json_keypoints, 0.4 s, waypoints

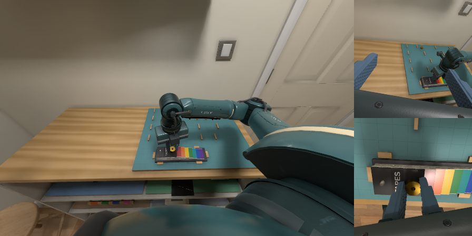R 361 -175 63, 1 -1 -100, -23 -97 1, 22. L 345 134 422, 63 -66 -41, -72 -70 3, 110. Base. Head -31 40. Camera 103 -43 467, 66 -39 -64, -51 -86 0
{"right": {"points": [359.7, -174.5, 183.3, 365.8, -154.9, 63.2, 356.0, -195.9, 63.5]}, "left": {"points": [269.8, 213.4, 470.8, 298.2, 88.5, 423.7, 391.5, 178.9, 419.6]}, "base": [0.0, 0.0, 0.000], "head": [-0.537, 0.698]}

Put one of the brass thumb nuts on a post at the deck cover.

{"right": {"points": [359.4, -174.3, 184.3, 369.7, -163.6, 64.3, 350.4, -186.2, 64.4]}, "left": {"points": [269.1, 213.3, 471.0, 297.6, 88.4, 423.9, 390.9, 178.9, 419.9]}, "head": [-0.534, 0.699]}
